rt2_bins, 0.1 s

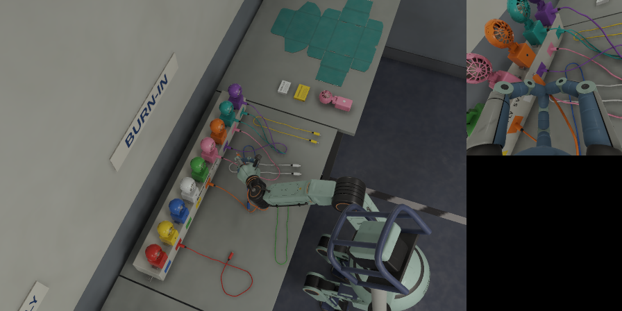R 609 -113 136, 61 -67 -43, -60 -3 -80, 1, tips 0 -5 130, 8 5 133, -9 4 133. Base. Camera 211 709 1868, 22 -42 -88, -92 -40 -4

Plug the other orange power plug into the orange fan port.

0 132 121 128 119 134 138 255 128 128 128 128 128 128 128 128 128 128 128 128
